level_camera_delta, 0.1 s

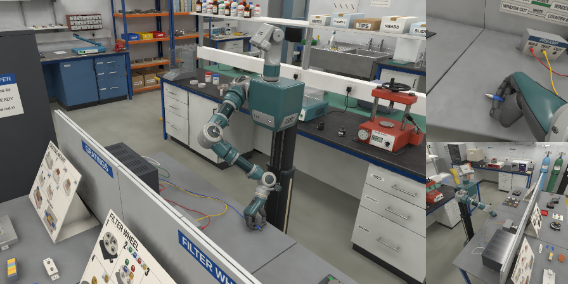R 206 950 1133, 22 90 -38, -87 1 -49, 1, tips 18 34 106, 18 57 108, 6 43 74, -10 40 66, -21 39 59. Base. Camera 946, 0 42 91, 100 -1 0

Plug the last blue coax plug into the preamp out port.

R501504501501500500499t502517490i504486490m500500497r500500497l500500498 B500500500
